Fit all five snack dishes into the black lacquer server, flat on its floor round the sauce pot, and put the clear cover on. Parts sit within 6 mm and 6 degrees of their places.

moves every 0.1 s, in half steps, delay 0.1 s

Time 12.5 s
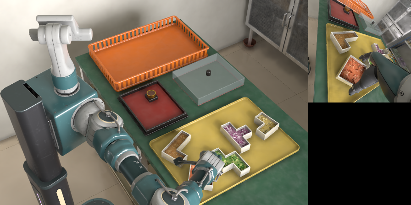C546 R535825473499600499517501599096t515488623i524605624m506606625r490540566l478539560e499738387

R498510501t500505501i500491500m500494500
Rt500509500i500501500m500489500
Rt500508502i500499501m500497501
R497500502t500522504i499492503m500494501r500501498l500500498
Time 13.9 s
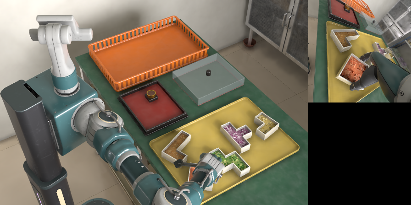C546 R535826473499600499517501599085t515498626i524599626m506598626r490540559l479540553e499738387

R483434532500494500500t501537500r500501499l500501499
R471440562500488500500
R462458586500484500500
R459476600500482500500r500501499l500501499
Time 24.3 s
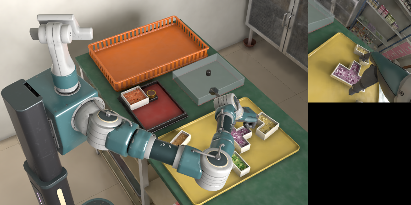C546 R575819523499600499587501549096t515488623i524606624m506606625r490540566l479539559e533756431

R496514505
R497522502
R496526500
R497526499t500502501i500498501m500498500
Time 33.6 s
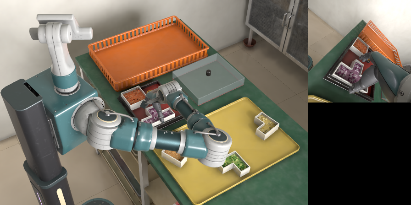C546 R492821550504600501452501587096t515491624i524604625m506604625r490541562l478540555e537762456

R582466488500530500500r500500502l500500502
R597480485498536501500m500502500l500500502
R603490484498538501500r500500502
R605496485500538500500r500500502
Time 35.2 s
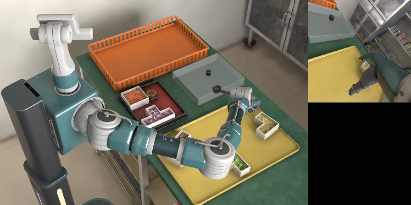C546 R581814535500600499556501583096t515488623i524604625m506606626r490540566l479539559e536753439

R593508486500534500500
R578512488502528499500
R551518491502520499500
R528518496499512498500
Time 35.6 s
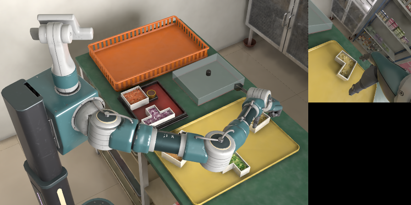C546 R600817532499600500574501567096t515488623i524604625m506606626r490540566l479539559e537755447

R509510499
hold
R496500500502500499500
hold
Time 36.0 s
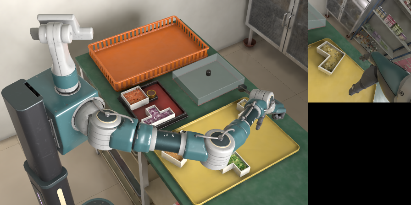C546 R603819532500600499576501565096t515488623i524604625m506606626r490540566l479539559e537756449

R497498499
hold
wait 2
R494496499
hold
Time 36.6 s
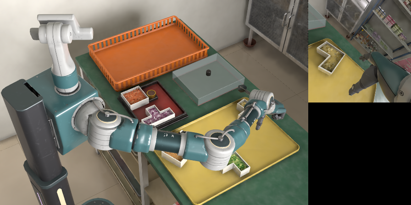C546 R603819532500600500576500565096t515488623i524604625m506606626r490540566l479539559e537756449

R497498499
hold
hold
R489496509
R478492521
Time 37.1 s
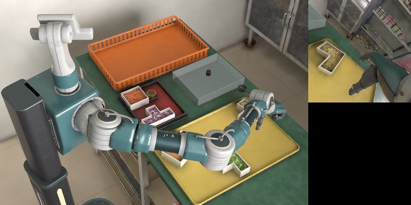C546 R603819532500600500576500565096t515488623i524604625m506606626r490540566l479539559e537756449

R465488542
R452486559e504494533
R444490569e504492540
R445494566
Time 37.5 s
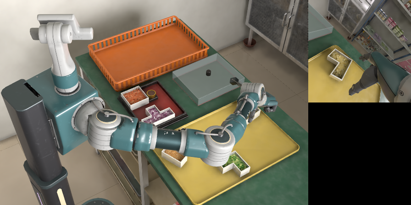C546 R595817542500600500576500565096t515488623i524604625m506606626r490540566l479539559e538755452

R455506552
R473518532498500501500
R485518514
hold
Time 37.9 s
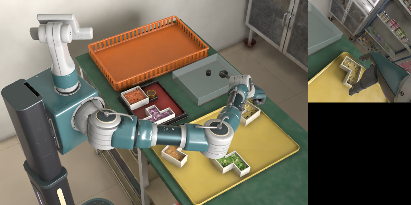C546 R587819552499600499576501565096t515488623i524604625m506606626r490540566l479539559e538756460

hold
R498508497
R498518497
R497526499
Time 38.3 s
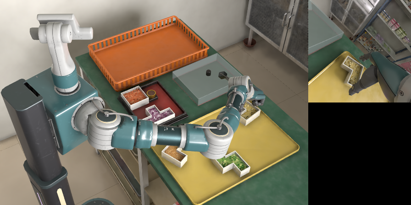C546 R587821552499600499576501565096t515488623i524604625m506606626r490540566l479539559e538757460

R497528499t500502501i500499500m500497500
R497524499t500507502i500497501
R498514501502500499500t500502501i500499501m500498500
R496508500t500505501i500503499m500494500
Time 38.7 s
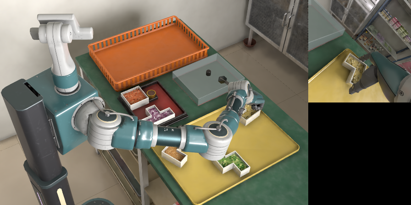C546 R587826552499600499576501565096t515492624i524601626m506604625r490540566l479539559e537760461

Rt500506500m500489500
R497500499t500508501i500499500m499500500
Rt500513503i500492502m500497501r500500499l500500499
Rt501528504i499484503m500489500r500500497l500500497
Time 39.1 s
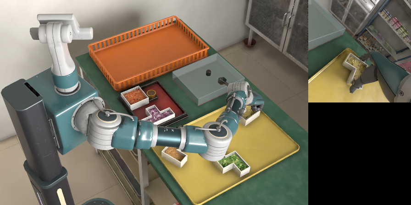C546 R587827552500600500576501565092t515495624i524602625m506601625r490540566l479539559e537760461

Rt501539501i499478503m500479499
Rm500479499r500500497
Rt501537499r500500497l501501498
Ri499479503l501501498
Rr500500497l501501498
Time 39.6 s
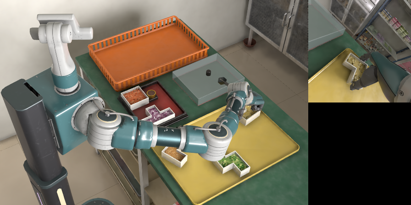C546 R587827552500600500576500565085t515499626i524600626m506599626r490540562l479540556e537760461

Rr500500497l500500498
hold
R496500500r500501497l500500498
R496502500
hold
Rr499501499l500501499
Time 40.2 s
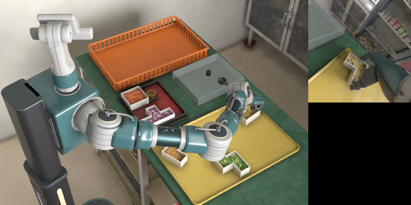C546 R587827552500600500576500565085t515499626i524600626m506599626r491541557l479540552e537760461

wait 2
R496486500m500480499r500501499l500501499
R493468500498498501500
R484444501500490500500
R468432502500478500500
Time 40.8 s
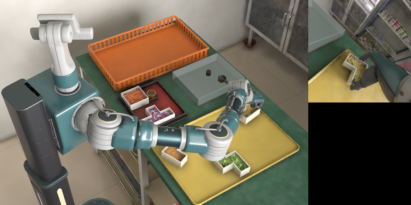C546 R586823552499600499575501566085t515499626i524599626m507599626r490542556l478542551e537759460

R450442504500462500500e504470473
R437462505500452500500e503480475
R432476505500448500500
R429482505500446500500
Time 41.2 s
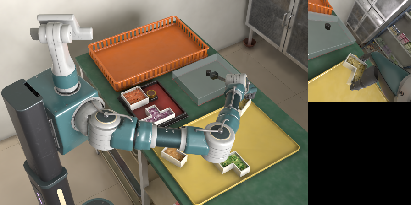C546 R575813553500600499553501585085t514499626i524599626m507599626r490543556l478542551e538754454

R428488506500446500500
R431494506500446500500
R431498506500446500500
R428498506501446502500
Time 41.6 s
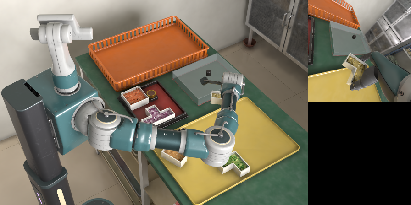C546 R561811554500600499515501599085t514499626i524599626m507599626r490543556l478542551e538755451

R428498506501446502500
R431498506500446500500e500506514
R429500505500446500500t503536499i498480502e500504519
R431498506500446500500
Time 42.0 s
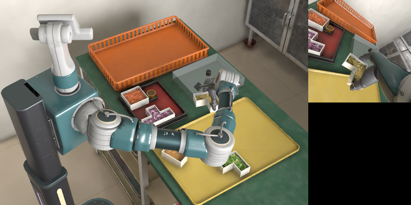C546 R546811555500600499475500597085t514499626i524599626m507599626r490543556l478542551e537757453

R429500505500446500500
R431498506500446500500
R431498506498448501500
R429498505498448501500
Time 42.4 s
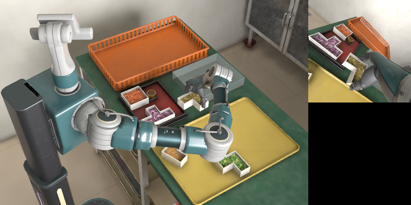C546 R531811556500600500438500579085t515498626i523599626m506598626r490543556l478542551e537759458

R429498505500446500500
R429498505500446500500e496502545
R429500505500446500500e495500551
R431498506498448501500
